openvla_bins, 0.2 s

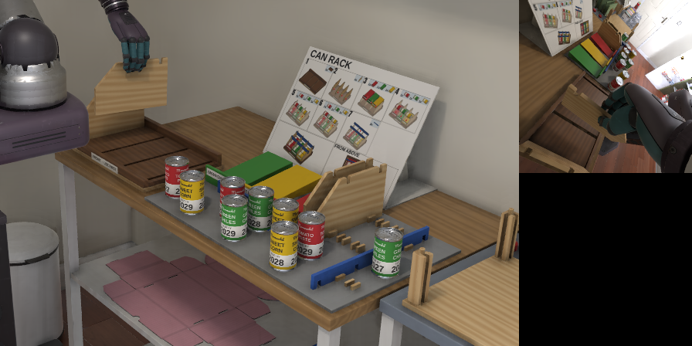R -306 -263 2125, -8 90 44, 69 37 -63, 2, tips 15 37 124, 21 56 124, 3 54 122, -12 56 122, -28 67 109. Base. Camera 1662, 4 -92 -39

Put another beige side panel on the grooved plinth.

125 152 140 128 128 128 0 128 128 128 128 128 128 128 128 128 128 128 128 128 128 128 128 128 128
